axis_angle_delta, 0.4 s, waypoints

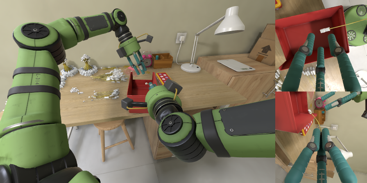R 419 193 968, 74 63 -23, -19 52 83, 6. L 526 308 954, 9 -49 -87, -66 -68 31, 31. Camera 121 49 1195, 65 45 -61, 57 -82 0

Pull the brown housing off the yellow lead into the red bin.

right position: 0.7 0.7 1.8; rotation: 0.80 0.59 0.11 4.1; gripper: 0.0
left position: -1.8 -0.5 1.4; rotation: -0.29 -0.49 -0.82 20.0; gripper: 3.5
